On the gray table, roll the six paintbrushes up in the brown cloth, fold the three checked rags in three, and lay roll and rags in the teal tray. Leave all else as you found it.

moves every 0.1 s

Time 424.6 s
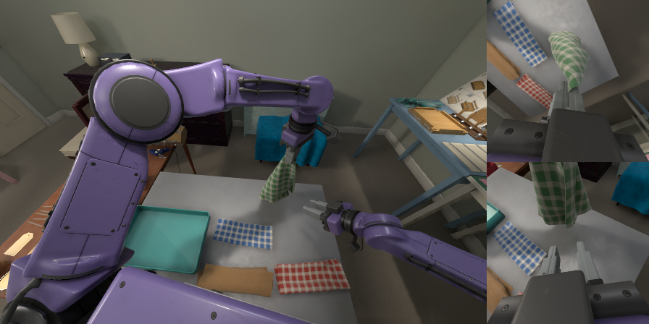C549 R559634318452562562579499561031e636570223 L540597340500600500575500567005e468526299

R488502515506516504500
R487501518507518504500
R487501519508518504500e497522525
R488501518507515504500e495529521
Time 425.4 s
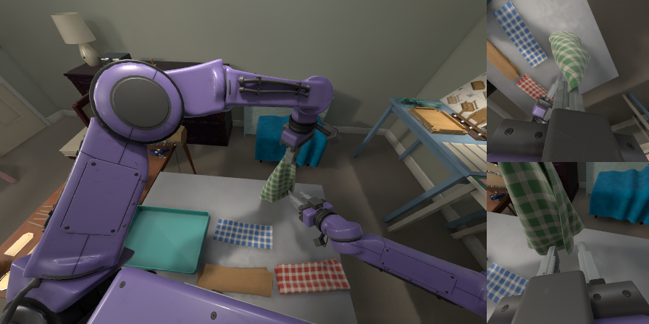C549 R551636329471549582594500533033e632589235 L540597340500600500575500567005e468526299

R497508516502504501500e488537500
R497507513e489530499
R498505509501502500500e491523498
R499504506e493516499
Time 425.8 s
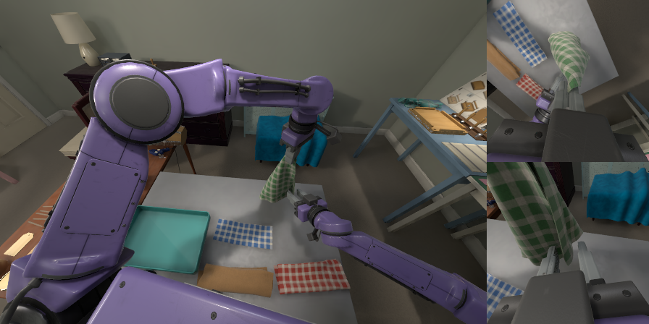C549 R550639334474548584595500530033e629600235 L540598340500600500575500567005e468526299

R499502503501501500500e497508499
hold
hold
hold
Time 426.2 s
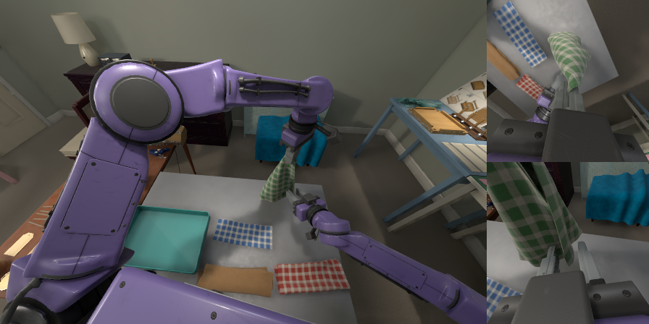C549 R550640335474547584596500529033e628602235 L540598340500600500575500566005e468526299

hold
hold
hold
hold
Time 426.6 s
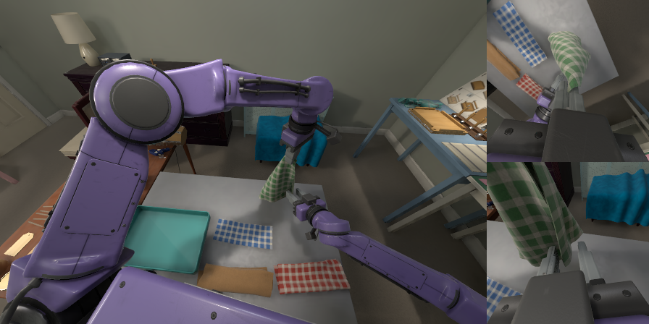C549 R550640335474547584596500529033e628602235 L540598340500600500575500566005e468526299

hold
hold
hold
hold
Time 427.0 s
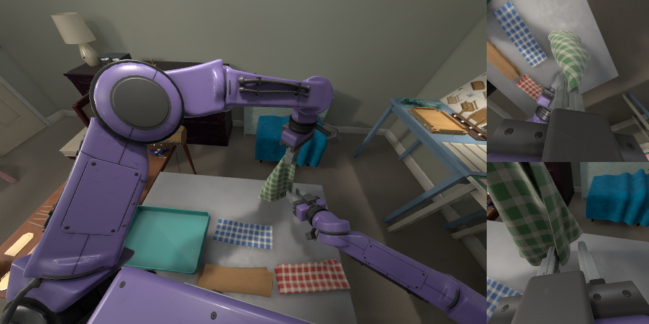C549 R550640335474547584596500529033e628602235 L540598340500600500575500567005e468526299

hold
hold
hold
hold
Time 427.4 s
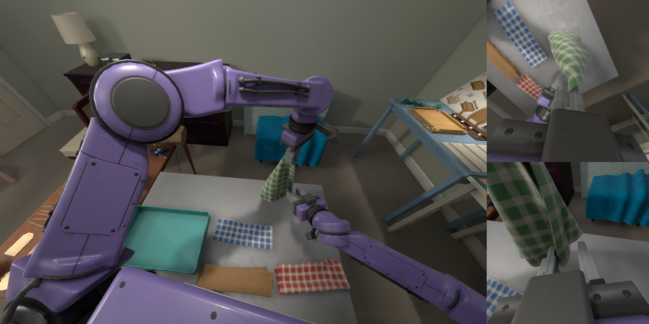C549 R550640335474547584596500529033e628602235 L540598340500600500575500567005e468526299

hold
hold
hold
hold
hold
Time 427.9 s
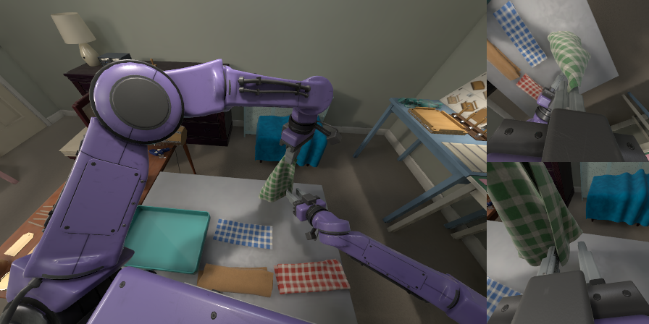C549 R550640335474547584596500529033e628602235 L540598340500600500575500567005e468526299

hold
hold
hold
hold
hold
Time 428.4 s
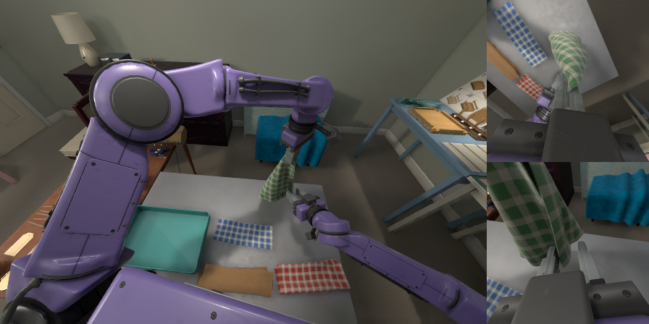C549 R550640335474547584596500529033e628602235 L540598340500600500575500567005e468526299

hold
hold
hold
hold
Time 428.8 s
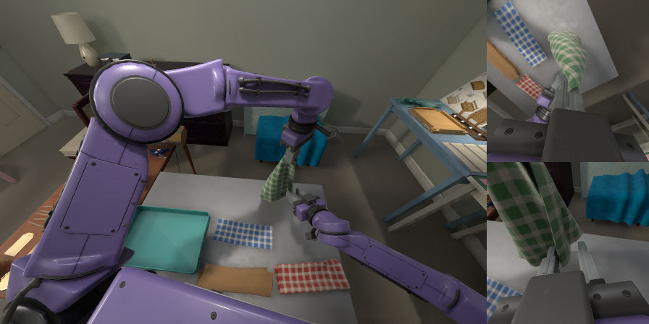C549 R550640335474547584596500529033e628602235 L540598340500600500575500566005e468526299

hold
hold
hold
hold
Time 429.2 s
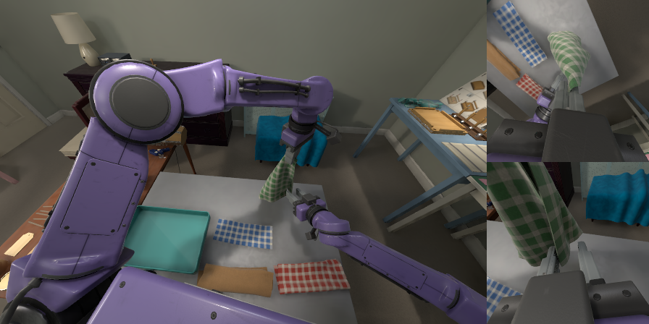C549 R550640335474547584596500529033e628602235 L540598340500600500575500567005e468526299

hold
hold
hold
hold
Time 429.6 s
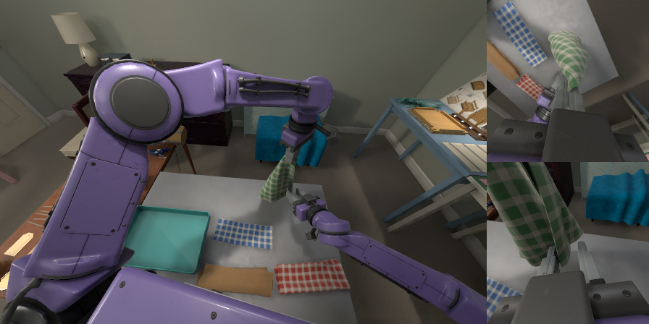C549 R550640335474547584596500529033e628602235 L540598340500600500575500567005e468526299

hold
hold
hold
hold
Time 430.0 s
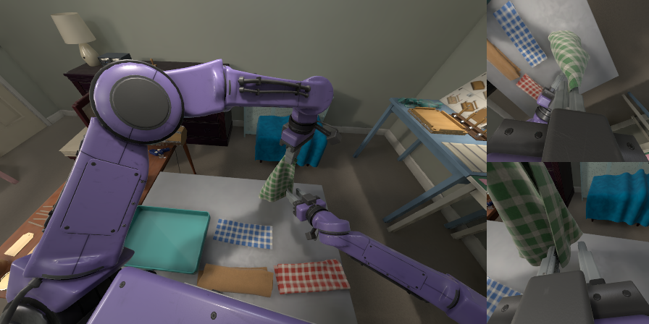C549 R550640335474547584596500529033e628602235 L540598340500600500575500566005e468526299

hold
hold
hold
hold
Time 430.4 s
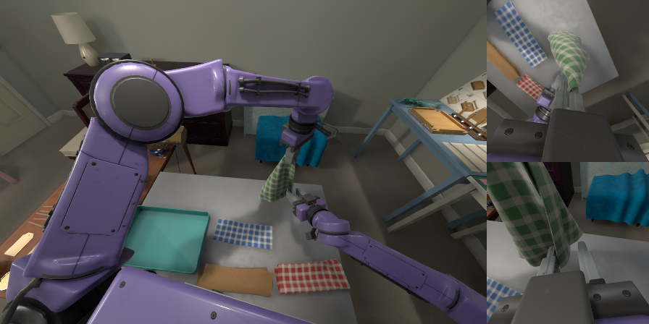C549 R550640335474547584596500529033e628602235 L540598340500600500575500567005e468526299

hold
hold
hold
hold
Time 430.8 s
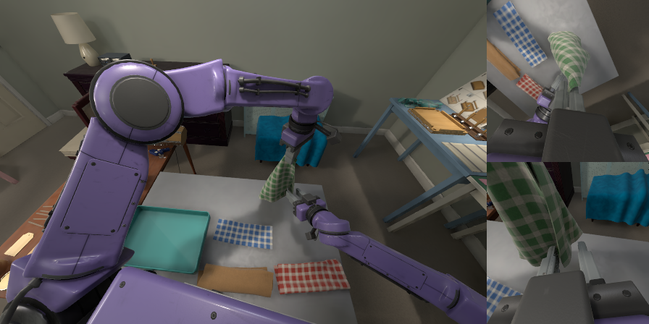C549 R550640335474547584596500529033e628602235 L540598340500600500575500567005e468526299

R500500500500500500494
hold
R500500500500500500494
hold
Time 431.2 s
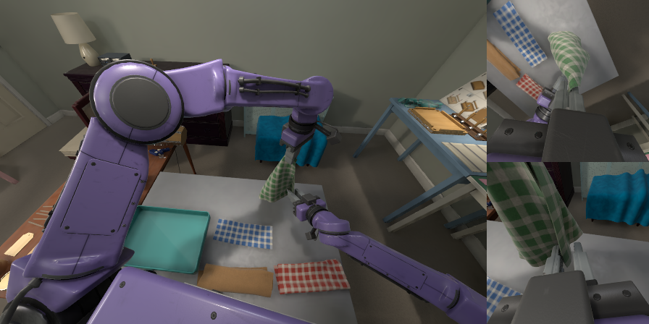C549 R550640335474547584596500529021e628602235 L540598340500600500575500567005e468526299

R500500500500500500494
hold
R500499500500500500495
hold
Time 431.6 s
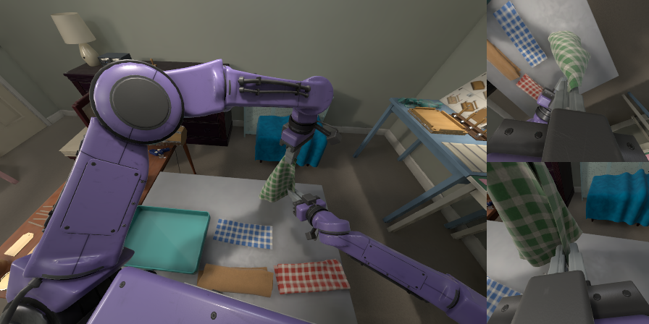C549 R550640335474547584596500529009e628602235 L540598340500600500575500567005e468526299

R500500499500500500497
hold
R500500500500500500497
hold
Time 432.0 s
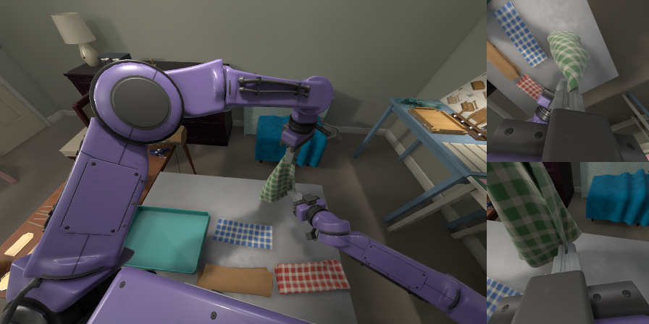C549 R550640335474547584596500529002e628602235 L540598340500600500575500567005e468526299

hold
R500500500500500500504
hold
hold
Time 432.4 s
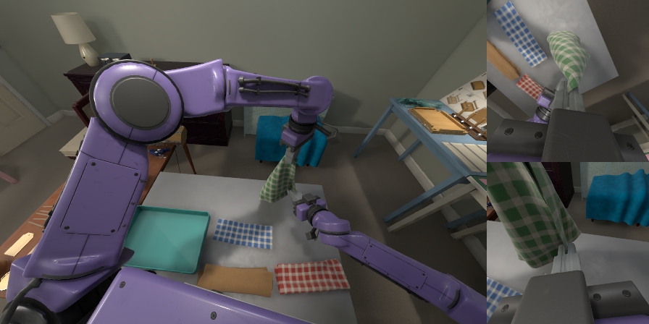C549 R550640335474547584596500529002e628602235 L540598340500600500575500567005e468526299

hold
hold
hold
hold
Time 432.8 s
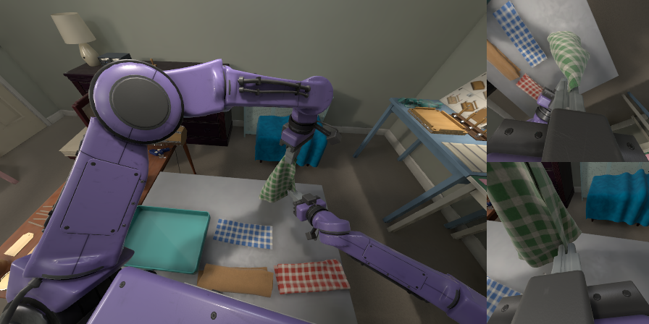C549 R550640335474547584596500529002e628602235 L540598340500600500575500567005e468526299

hold
hold
hold
hold
hold
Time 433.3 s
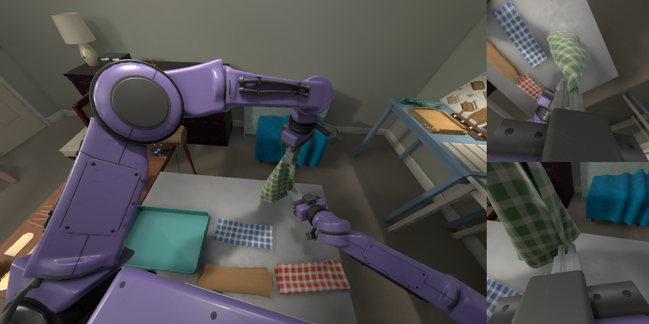C549 R550640335474547584596500529002e628602235 L540598340500600500575500567005e468526299

hold
hold
hold
hold
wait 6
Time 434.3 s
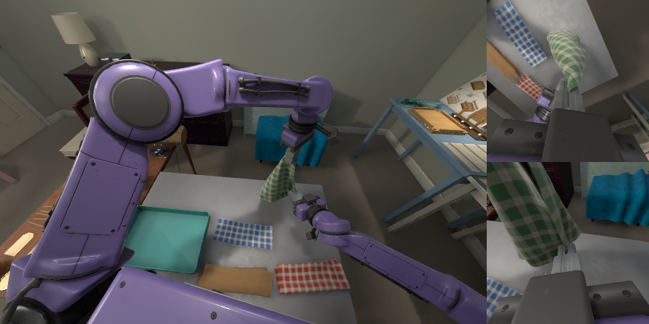C549 R550640335474547584596500529002e628602235 L540598340501600500575500566005e468526299

hold
hold
hold
hold
hold
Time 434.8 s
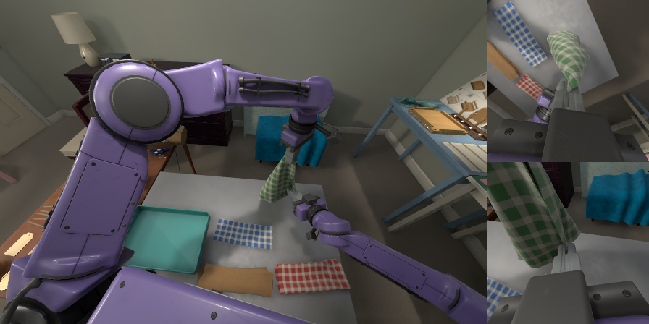C549 R550640335474547584596500529002e628602235 L540598340500600500575500566005e468526299

hold
hold
hold
hold
hold
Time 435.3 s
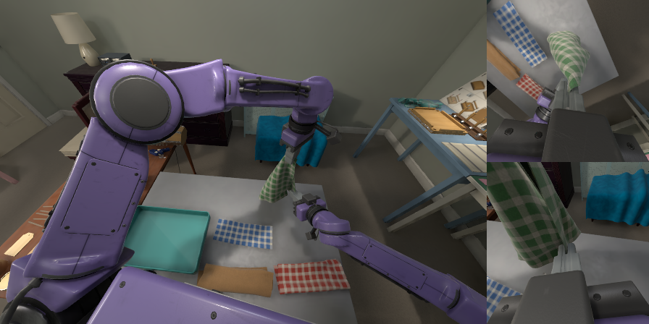C549 R550640335474547584596500529002e628602235 L540598340500600500575500566005e468526299

hold
hold
hold
hold
hold
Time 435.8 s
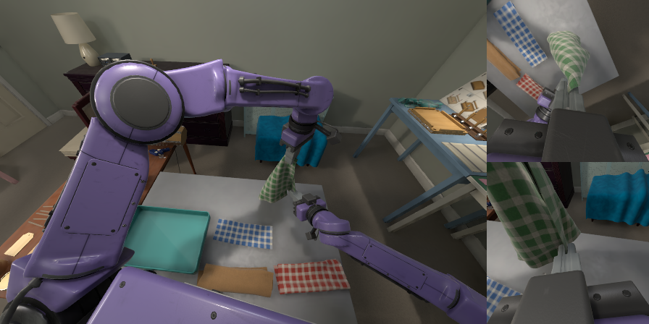C549 R550640335474547584596500529002e628602235 L540598340500600500575500567005e468526299

hold
hold
hold
hold
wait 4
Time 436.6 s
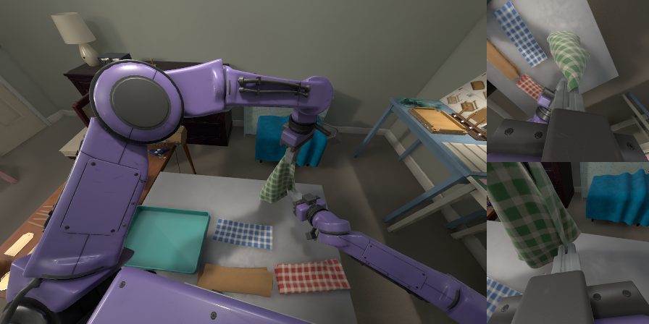C549 R550640335474547584596500529002e628602235 L540598340500600500575500567005e468526299

hold
hold
hold
hold
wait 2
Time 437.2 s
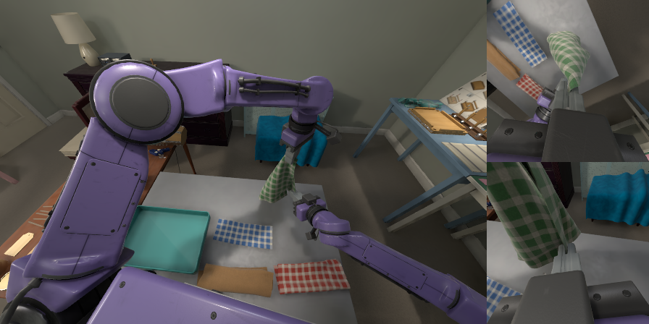C549 R550640335474547584596500529002e628602235 L540598340500600500575500567005e468526299

hold
hold
hold
hold
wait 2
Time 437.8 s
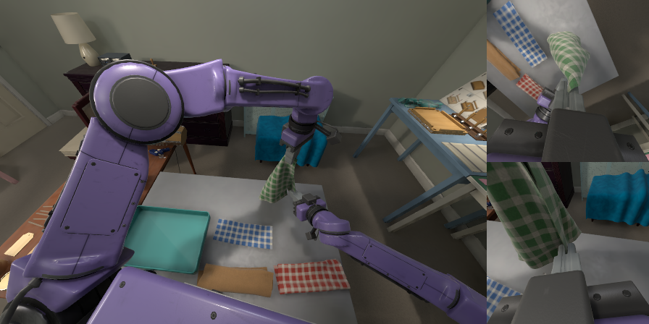C549 R550640335474547584596500529002e628602235 L540598340500600500575500567005e468526299

hold
hold
hold
hold
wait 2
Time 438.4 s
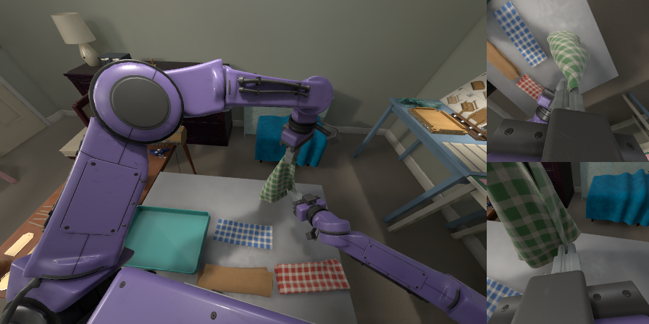C549 R550640335474547584596500529002e628602235 L540598340500600500575500567005e468526299

hold
hold
hold
hold
hold
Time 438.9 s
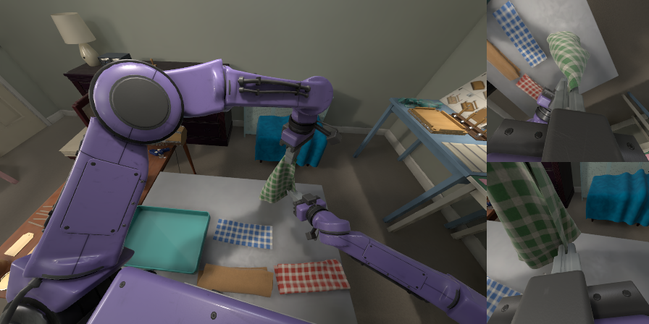C549 R550640335474547584596500529002e628602235 L540598340500600500575500566005e468526299

R500499499500499500500 L500500500500502500504
R502499499499497499500 L500500500500504500500
R504499499498495499500 L500500500500508500500
R506498500498494499500 L500500500500511500500
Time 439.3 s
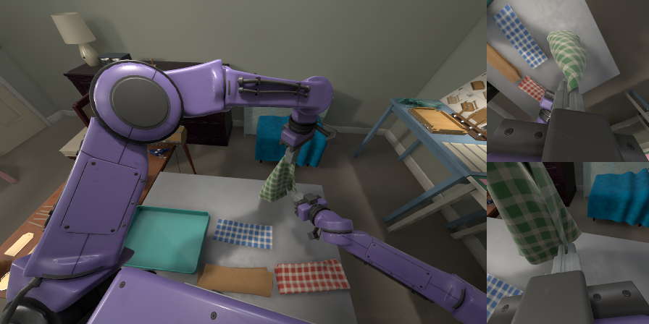C549 R551639335471548583595500533002e629601234 L540598340500600500579500562005e468526300

R507498499498492499500 L501501500500514500500
R508497499497490498500 L501501500500517500500
R509497499497489498500 L501501501500518500500
R509497499497489498500 L501500501500519500500
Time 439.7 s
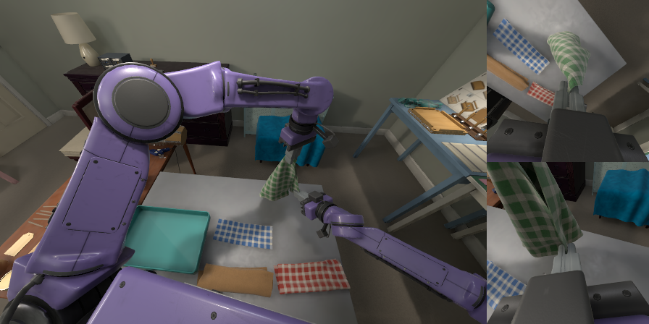C549 R554638335463551577590499543002e631594233 L540598340500600500589500545005e467527301

R509497499497489498500 L501501501500519500500e497507507
R510497499497489498500 L501501501500519500500
R510496498497488498500 L501501501500519500500
R511496499497489498500 L501500501500519500500
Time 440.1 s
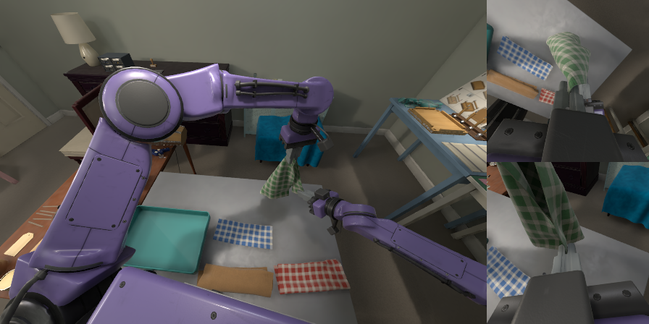C549 R557637334455555570583499555002e633587232 L541598340500600500597500523005e467530303

R510496499497489498500 L501501500500519501500
R510496499496489497500 L501501500500519500500
R510495499496489497500 L501501501500519500500
R510495499496489496500 L501502501500519500500e497508507
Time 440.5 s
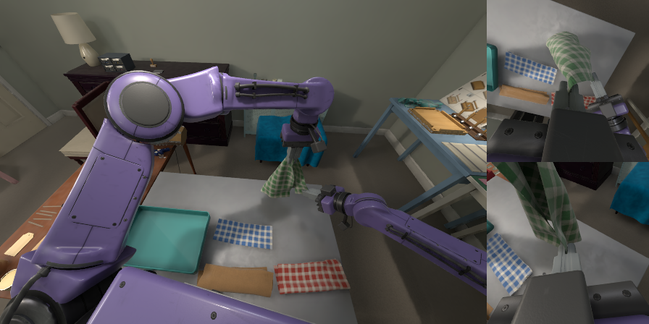C549 R561636334448560561576499565002e634582232 L541599341500600500600500500005e466531304

R510495499496490496500 L501502501500519500500
R510495500496490496500 L501502501500519500500
R510494500496490495500 L501502501500519500500
R510493500496490495500 L502502501500519500500
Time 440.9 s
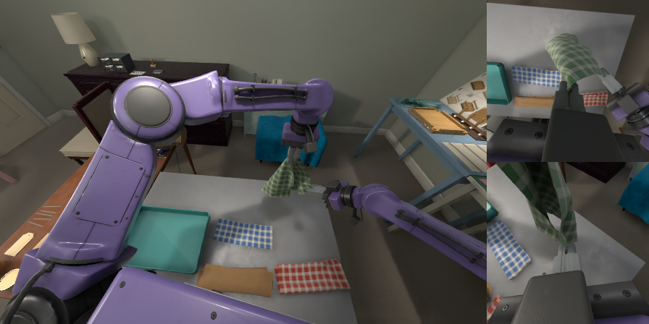C549 R565634334445565552567498574002e634580233 L542600341500600500597500476005e466534307

R511492500496490495500 L502502501500519500500
R511492501496490495500 L502502501500519500500
R512493501495490494500 L502502502500518500500
R512493501495491493500 L502502502500518500500e499509505
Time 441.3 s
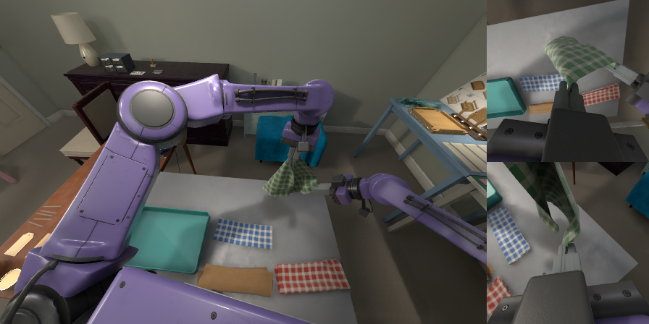C549 R569632334444571543559498581002e634579235 L542600341500600500590500457005e466536308

R512492502496491492500 L502503502501519500500
R512492502496491492500 L502503501501519500500
R512491502496492492500 L502503501501519500500
R513492501495492492500 L502503501500519500500
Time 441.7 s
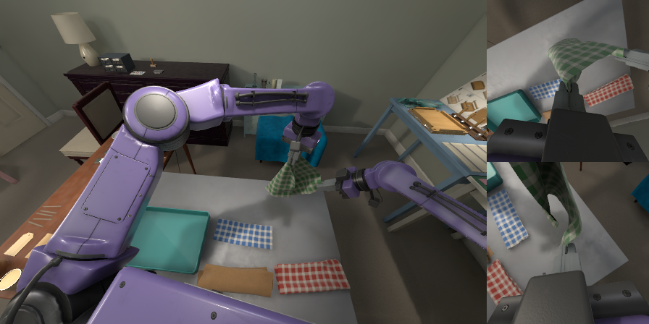C549 R574629335447579532549497587002e633577239 L543601342500600500576500435005e466539309

R513491501496492491500 L502503502500519500500
R513491502496492491500 L502503502500519500500
R513490502496493490500e497497512 L502504501501519500500e501509505
R512490501496493490500 L502504501502519501500e501509504
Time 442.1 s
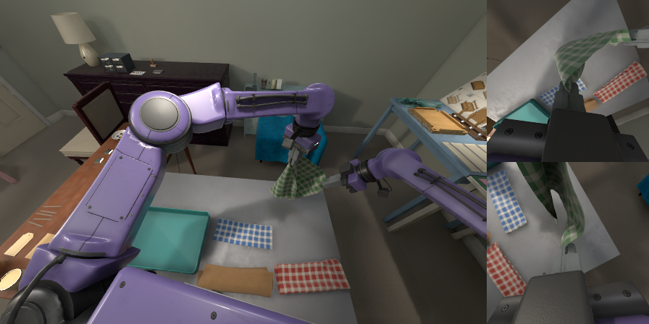C549 R578625335454585524540496592002e632575243 L544602343500600501559501419005e466541311

R513490501497494489500 L503504501502519501500
R513489501497494489500 L503504502502519501500
R513489501498494488500 L503504502502519500500
R512489501498494488500 L503505502502519500500
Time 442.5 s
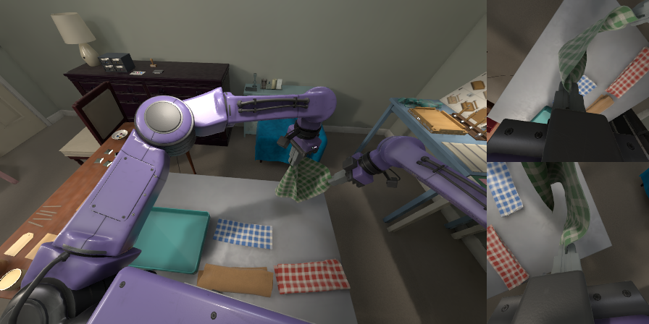C549 R583622336464592518532494594002e631573247 L545604343499600503539503408005e467544312

R513488501498495487500 L503505502502518500500
R513487501498495487500 L503505501502518500500
R513487500499495486500 L504505501503518501500
R513486500499495486500 L504506501503519501500e501510504
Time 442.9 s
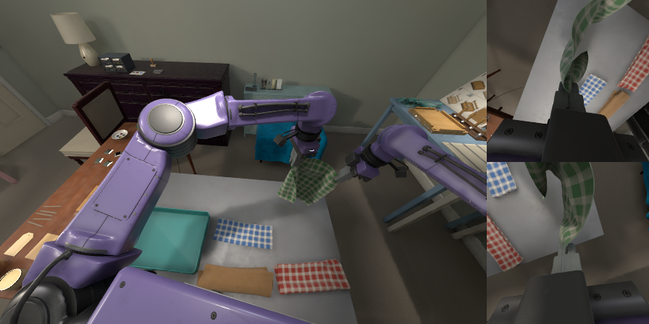C549 R588617336478597514525491596002e630570250 L546606344500600506517506402005e467546312

R512486500499495486500 L504506502503519501500
R512487500499496486500 L503506502503519500500
R511488501499496487500 L503505502502517500500
R510489501500497489500 L503504501502514500500
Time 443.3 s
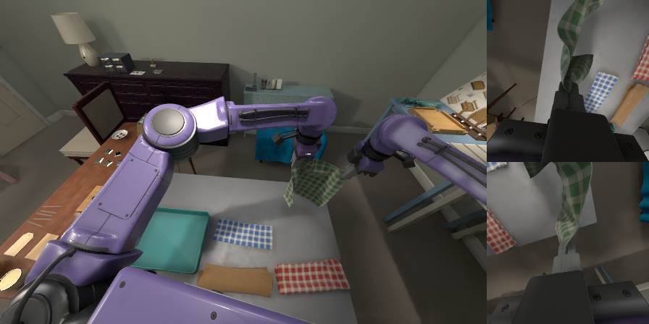C549 R592613336494599513519489598002e628566252 L548608345501600509495509401005e467549313

R508491500499497492500 L502503501502511500500
R506494500500498494500 L502502500501508500500
L501501500
R501499500500499498500
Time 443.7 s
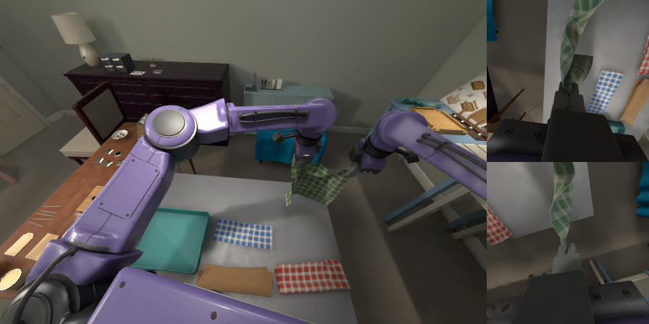C549 R594611336500599512516488598002e628564253 L548609345502599510486510401005e467550314

hold
hold
hold
R499499500
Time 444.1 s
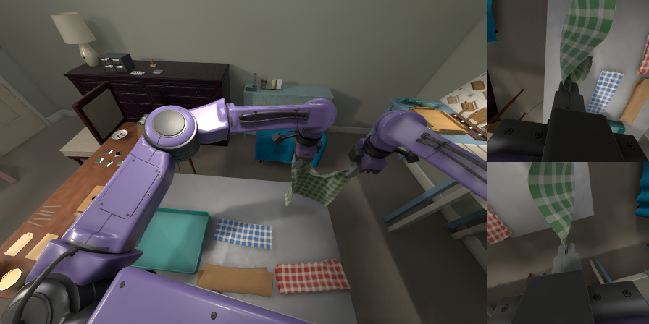C549 R594611336501599512515488598002e628564253 L548609345502599510486510401005e467550314

hold
hold
hold
hold
hold
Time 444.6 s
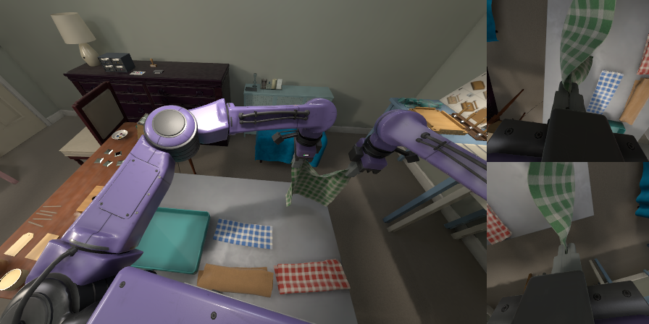C549 R593611336500599512515488598002e628564253 L548609345502599510486510401005e467550314

hold
hold
hold
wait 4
R501501502 L499501502
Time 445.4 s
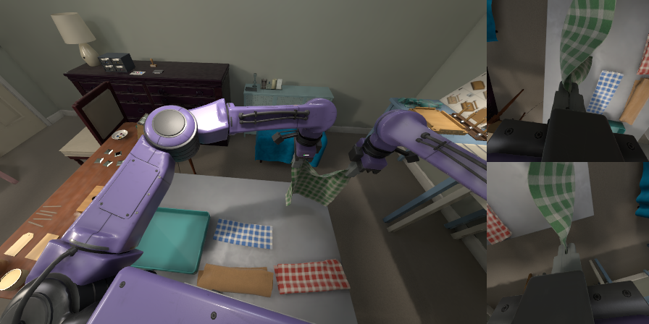C549 R593611336500599512515488598002e628564253 L548609345502599510486510401005e467550314

R502501504 L499502504501500500500
R503502507 L498503507
R504502510 L498504510
R505503514501500499500e496506509 L497505513501501500500
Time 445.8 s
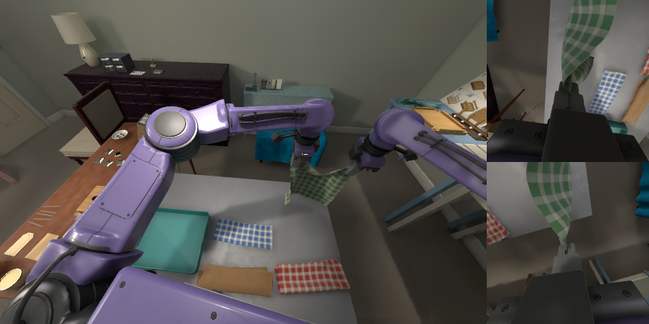C549 R595612339500599512515488598002e627564255 L548610347502599511487511402005e467551314

R506503516 L497506515
R506504517501499499500 L496507516502500500500
R507504517 L496507516502500500500
R506503516501499499500 L497506515
